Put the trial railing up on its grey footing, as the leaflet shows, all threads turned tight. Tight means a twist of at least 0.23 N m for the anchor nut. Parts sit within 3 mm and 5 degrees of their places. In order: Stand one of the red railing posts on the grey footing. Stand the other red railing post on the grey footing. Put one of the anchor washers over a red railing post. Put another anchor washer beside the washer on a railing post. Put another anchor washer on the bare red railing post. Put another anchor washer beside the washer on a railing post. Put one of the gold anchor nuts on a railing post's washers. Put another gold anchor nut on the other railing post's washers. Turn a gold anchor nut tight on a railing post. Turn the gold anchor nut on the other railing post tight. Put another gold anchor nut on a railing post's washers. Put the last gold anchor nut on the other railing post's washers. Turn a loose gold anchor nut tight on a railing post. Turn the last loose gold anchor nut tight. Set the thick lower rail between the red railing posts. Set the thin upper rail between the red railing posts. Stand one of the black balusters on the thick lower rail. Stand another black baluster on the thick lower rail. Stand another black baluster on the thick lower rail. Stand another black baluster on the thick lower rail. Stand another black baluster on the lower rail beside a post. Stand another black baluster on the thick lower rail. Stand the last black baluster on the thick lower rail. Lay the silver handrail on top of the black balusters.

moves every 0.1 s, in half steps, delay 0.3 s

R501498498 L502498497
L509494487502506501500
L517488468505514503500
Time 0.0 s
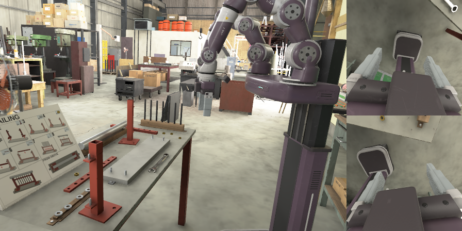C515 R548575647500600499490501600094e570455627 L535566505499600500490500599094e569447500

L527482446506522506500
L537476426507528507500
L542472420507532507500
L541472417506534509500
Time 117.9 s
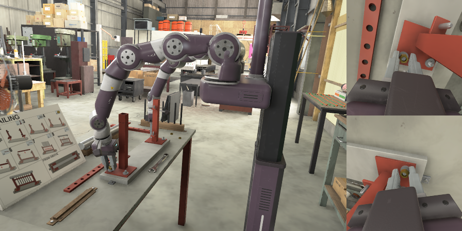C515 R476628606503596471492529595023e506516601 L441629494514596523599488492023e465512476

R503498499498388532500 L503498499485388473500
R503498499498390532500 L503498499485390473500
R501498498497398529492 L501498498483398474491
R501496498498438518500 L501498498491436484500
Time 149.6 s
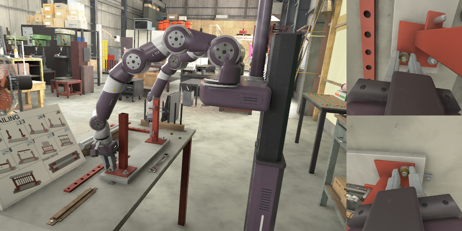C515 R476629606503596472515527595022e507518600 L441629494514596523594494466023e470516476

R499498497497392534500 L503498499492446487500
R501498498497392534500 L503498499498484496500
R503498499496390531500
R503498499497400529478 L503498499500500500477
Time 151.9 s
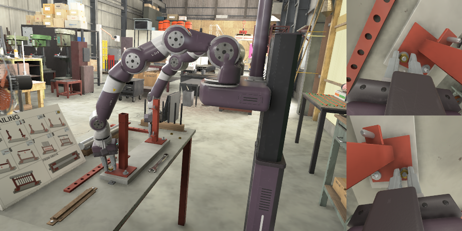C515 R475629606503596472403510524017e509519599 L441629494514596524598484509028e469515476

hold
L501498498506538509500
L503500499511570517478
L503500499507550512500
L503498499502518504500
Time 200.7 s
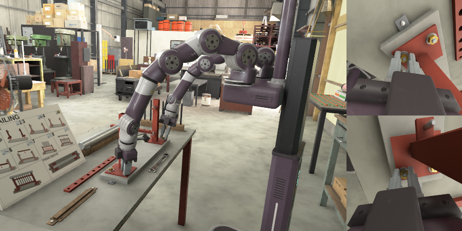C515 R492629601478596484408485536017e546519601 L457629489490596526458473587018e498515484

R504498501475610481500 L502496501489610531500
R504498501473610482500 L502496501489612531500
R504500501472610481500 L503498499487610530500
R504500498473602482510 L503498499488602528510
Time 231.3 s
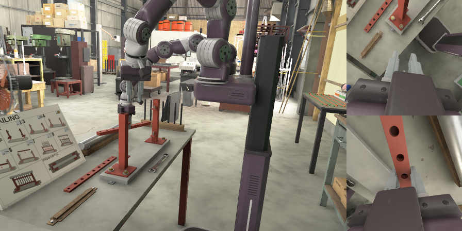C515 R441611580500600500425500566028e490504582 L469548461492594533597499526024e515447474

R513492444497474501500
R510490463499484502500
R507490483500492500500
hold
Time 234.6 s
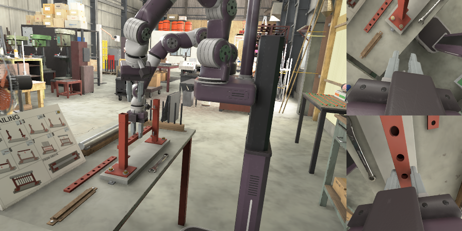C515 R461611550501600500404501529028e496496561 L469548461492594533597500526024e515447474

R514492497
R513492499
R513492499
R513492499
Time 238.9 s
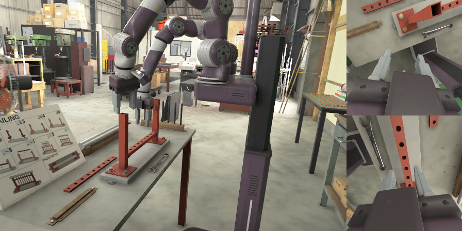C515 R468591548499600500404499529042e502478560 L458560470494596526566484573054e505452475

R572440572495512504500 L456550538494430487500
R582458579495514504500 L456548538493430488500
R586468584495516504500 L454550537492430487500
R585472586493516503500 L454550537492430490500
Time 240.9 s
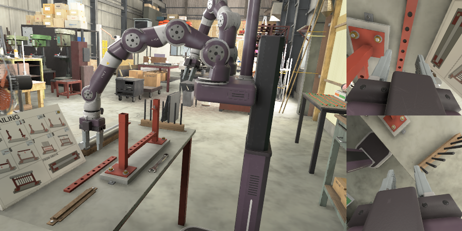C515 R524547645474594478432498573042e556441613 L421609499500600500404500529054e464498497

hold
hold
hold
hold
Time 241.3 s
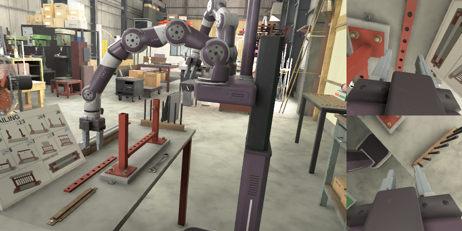C515 R526545653474594477434500575042e556443619 L420609499500600500404500529054e464498497

hold
R502498497 L501498498
hold
R501500498
R501500498
L501498498
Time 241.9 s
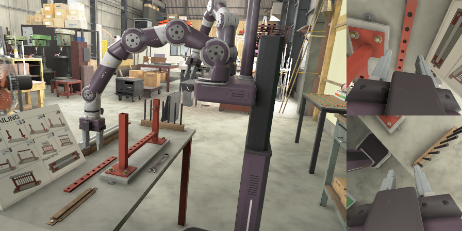C515 R526545653474594477434500575042e556443619 L421609499500600500404500529054e464498497

hold
L501512498
L503536499
L502558501
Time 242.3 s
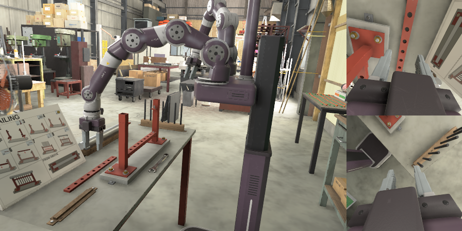C515 R525545652474594477434500575042e556443619 L420609499500600500404500529054e464498497

L502572501
L500576500
L500574500
L502564501
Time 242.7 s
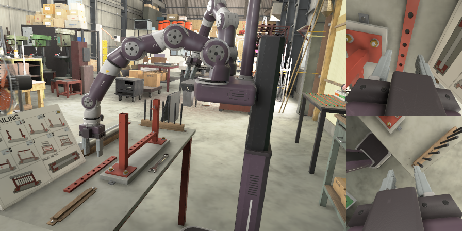C515 R526545652474594477434500575042e556443619 L420617499500600500404500529054e464505497

L502544501
L500526500
L500514500
L501506498
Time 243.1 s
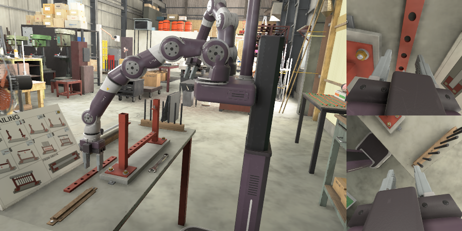C515 R525545652474594477434500575042e556443619 L420633499501600500404501529054e465522497

L503502499
hold
hold
L501498498500500500460
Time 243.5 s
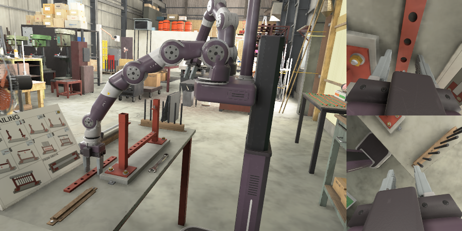C515 R525545652474594477434500575042e556443619 L420637499500600500404500529054e465527497

L501498498500500500460
L501498498502498501464
hold
L501498498500500500500
hold
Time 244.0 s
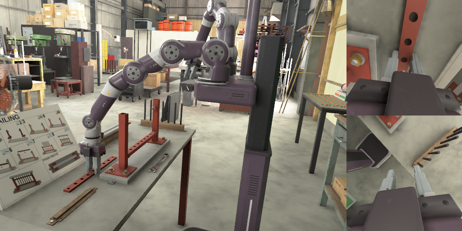C515 R525545652474594477434500575042e556443619 L420637499500600500404500529028e465527497

hold
L504472505500508500500
L506442513500516500500
L505408525499532502500
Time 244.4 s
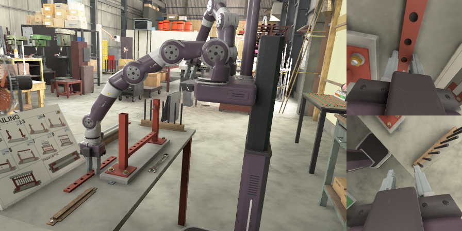C515 R525545652474594477434500575042e556443619 L420637499500600500404500529028e465527497

L513386535500546500500
L517380543501556498500
L518386546501560498500
L517386547500560500500
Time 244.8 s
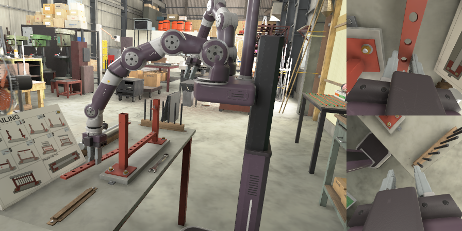C515 R525545652474594477434500575042e556443619 L421627502499600499409499542028e464514500

L517386547498560499500
L517386547499562497500
L517386547501562498500
L515388549500562500500
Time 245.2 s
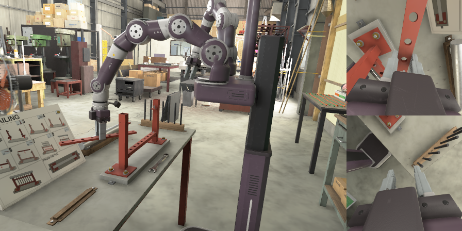C515 R525545652474594477434500575042e556443619 L425599514499600500442499582028e467489506

L515392549500562500500
L517404550500566500500
L520424552500570500500
L518446555500570500500
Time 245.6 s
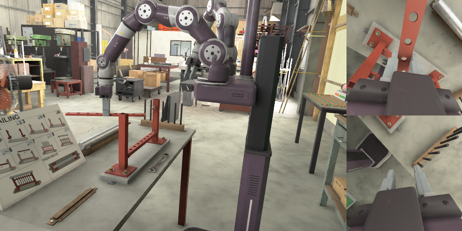C515 R525545652474594477434500575042e556443619 L429575525499600500488500599028e475470511

L517464554500570500500
L518482553500570500500
L519494554500570500500
L519506554500570500500
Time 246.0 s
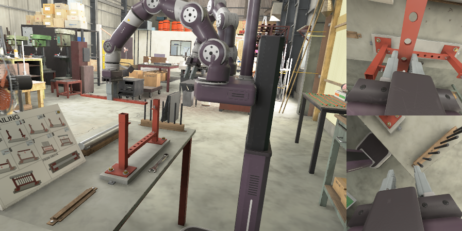C515 R526545652474594477434500575042e556443619 L433562537499600499542501591028e483460516

L519512551500568500500
L520518549500568500500
L519522547502568501500
L522526539500568500500
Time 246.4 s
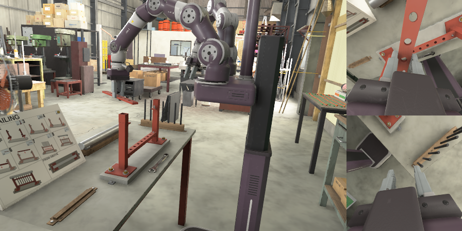C515 R525545653474594477434500575042e556443619 L437562547499600499580501560028e485461523

L523524527500566500500
L521524504501558498500
L518522483500548500500
L514516471500528500500
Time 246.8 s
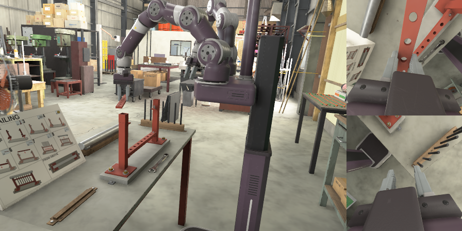C515 R525545653474594477434500575042e556443619 L442569559499600499600501502028e486465530

L509506468500510500500
L506498477
hold
L501494498
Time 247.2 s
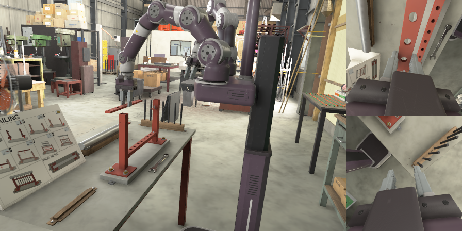C515 R525545652474594477434500575042e556443619 L445574556499600500596501471028e486467530

hold
L504494498
L520494492
L538496487
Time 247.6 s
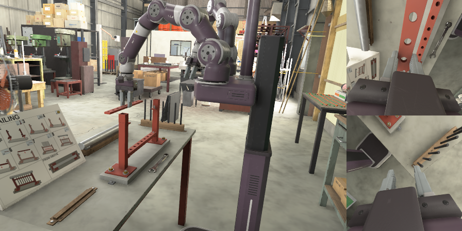C515 R525545653474594477434500575042e556443619 L445574554499600499596501471028e486466529

L549498485
L549498485503500499500
L541496486
L528496490
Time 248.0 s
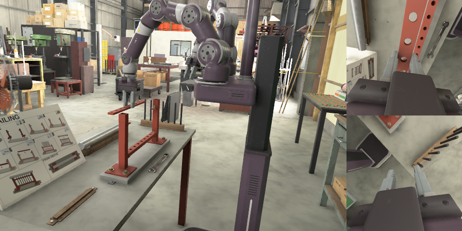C515 R525545653474594477434500575042e556443619 L450575553498600500596501471028e488464528

L514496493
hold
hold
hold
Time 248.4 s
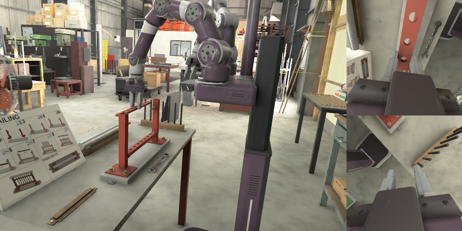C515 R526545652474594477434500575042e556443619 L458575551499600501596502471028e491461527

L504494498
L507494497
L511496495
L512496493
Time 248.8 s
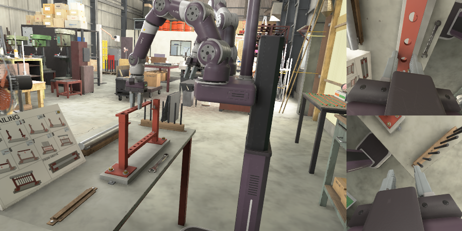C515 R525545653474594477434500575042e556443619 L458575551499600501596501471028e491461527

L511496495
L512496496
L513496494
L513496494
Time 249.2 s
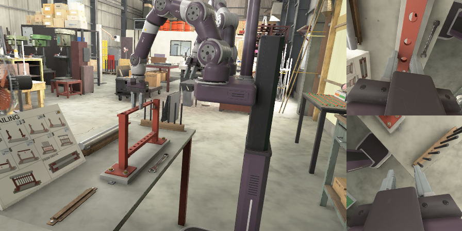C515 R525545653474594477434500575042e556443619 L460575550499600501596501471028e492460527

L512494493
L512494493
L512496493
L513496494
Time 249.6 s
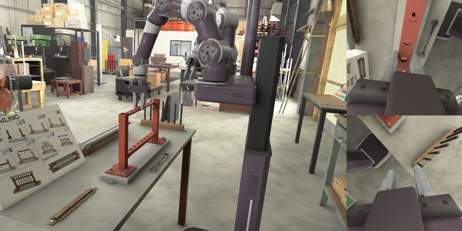C515 R525545653474594477434500575042e556443619 L462575550499600501596501471028e493459527

L512496496
L511498495
L511500495
L508502496
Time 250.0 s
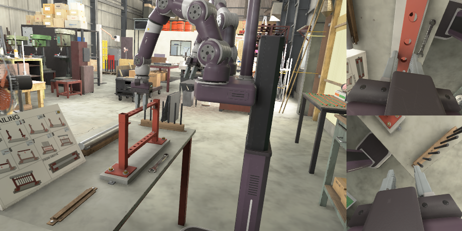C515 R525545653474594477434500575042e556443619 L465575549499600501596501471028e494459527

L505504496
L502506497
L501506498
L501506498
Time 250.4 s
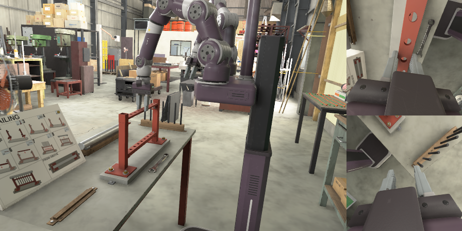C515 R526545653474594477434500575042e556443619 L466577548499600501596501471028e495459527

L502506497
L502506497
L501506498
L501506498
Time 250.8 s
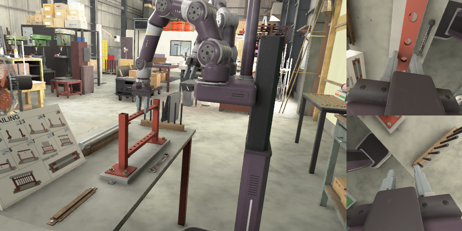C515 R525545653474594477434500575042e556443619 L466579548499600501596501471028e494461528

L502504497
L501496498
hold
hold
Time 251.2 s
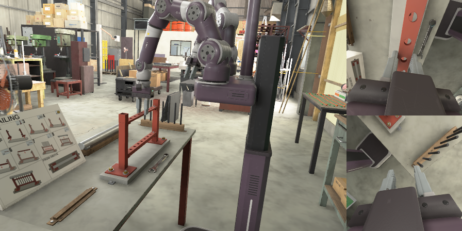C515 R526545653474594477434500575042e556443619 L466581548499600501596501471028e493462529

hold
hold
hold
L502498497500500500514
hold
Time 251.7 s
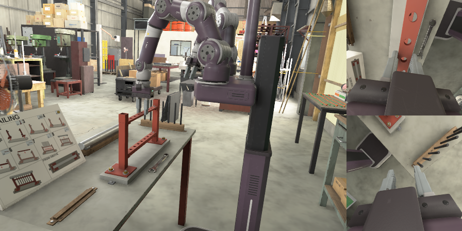C515 R525545653474594477434500575042e556443619 L466581548499600501596501471028e493462529

hold
hold
hold
hold
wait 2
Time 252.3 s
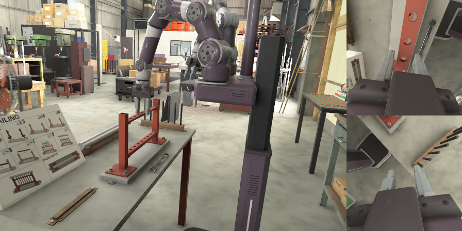C515 R526545653474594477434500575042e556443619 L466581548499600501596501471042e493462529

L503500495
hold
L502498497
hold
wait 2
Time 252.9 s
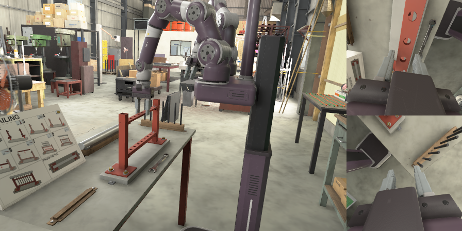C515 R525545653474594477434500575042e556443619 L466581548499600501596501471042e493462529

R502490497e500494500 L501492498e500492500
R502476497e500480500 L502478497e500480500
R502462497e500466500 L502464497e501464498
R502452497e501458498 L502452497e504454498
R502450497e501456498 L501448498e504452498
R502450497e501456498 L501452498e503454499
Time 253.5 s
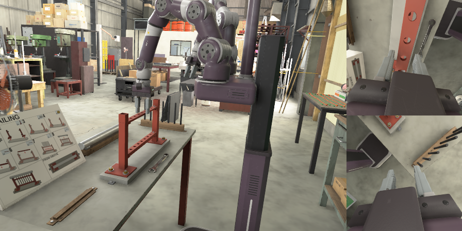C515 R525543653474594477434500575042e556441619 L466579548499600501596501471042e493460528

R501454498e500458500 L501456498e500456500
R499458497e500460500 L502458497e500458500
R501460496e499460502 L502462497e500462500
R502464497e499462504 L502466497e496464502
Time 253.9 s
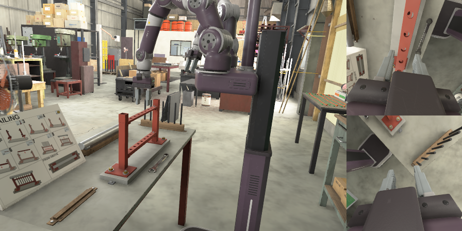C515 R526534652474594477434500575042e556431618 L466569548499600501596501471042e494450528

R502474497e498468506 L501474498e495472504
R502488497 L499488497e496486502
hold
hold
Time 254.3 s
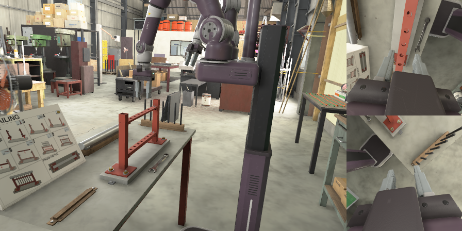C515 R525524653474594477434500575042e556422619 L467560548499600501596501471042e493441528

L502496497
R502496497
R501502498501504498490
R499522504498518492500
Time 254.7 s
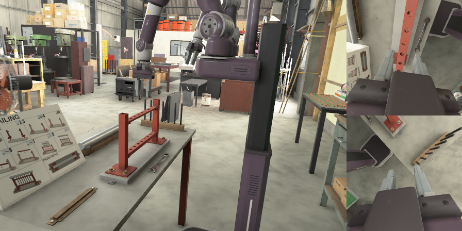C515 R525523653474594477434500575042e556420620 L466559548499600501596501471042e493440529

R495546511497536486500
R489568519496554481500
R489584524497566476500
R489588527498570477500
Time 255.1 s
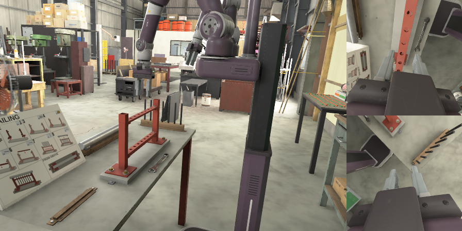C515 R525525653475594478439502579032e555421621 L466558548499600501596501471042e493439529

R489590527500572478500
R488590526504574479500
R488590526506574480500
R488590526507574483500
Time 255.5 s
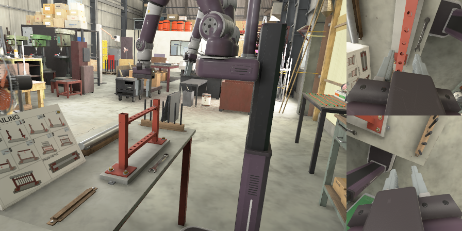C515 R523543659483597484482513598032e548431631 L466558548499600501596501471042e493439529

R489594524508572484500
R490592522511564488500
R492582516510552492500
R496560509508532496500
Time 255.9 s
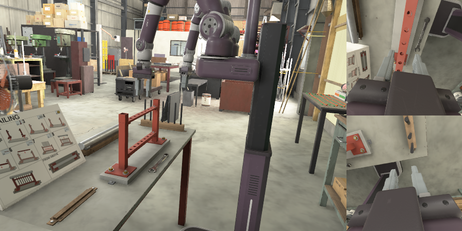C515 R520564665493599493539509592032e539446640 L466558548499600501596501471042e493439528

R499536504504516498500
R500516500
hold
hold
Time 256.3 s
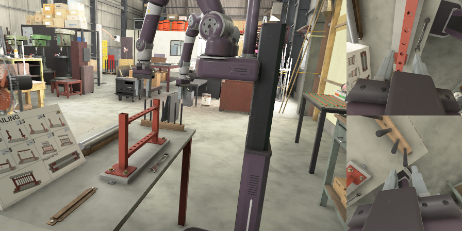C515 R518582669500600499571501570032e532461645 L466558548499600501596501471042e493439528

hold
hold
R504514498
R506528499
